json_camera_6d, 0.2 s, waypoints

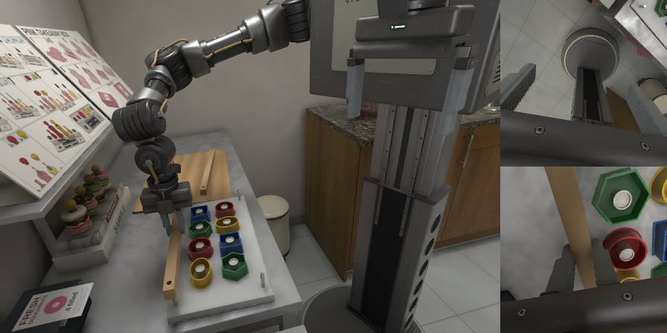R -189 160 680, 9 90 43, 98 -15 12, 21. L 193 -68 356, 8 90 44, -61 -30 73, 110. Base. Camera 506, -8 -90 -44
{"right": {"position": [-0.189, 0.160, 0.680], "rotation": [-0.176, -0.415, 0.892, 0.981, -0.153, 0.123], "gripper": 0.021}, "left": {"position": [0.193, -0.068, 0.356], "rotation": [-0.788, 0.328, -0.521, -0.610, -0.300, 0.733], "gripper": 0.110}, "base": [0.000, 0.000, 0.000]}

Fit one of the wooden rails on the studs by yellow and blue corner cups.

{"right": {"position": [-0.189, 0.163, 0.682], "rotation": [-0.177, -0.415, 0.892, 0.981, -0.153, 0.124], "gripper": 0.000}, "left": {"position": [0.193, -0.068, 0.356], "rotation": [-0.788, 0.327, -0.521, -0.610, -0.301, 0.733], "gripper": 0.110}, "base": [0.000, 0.000, 0.000]}
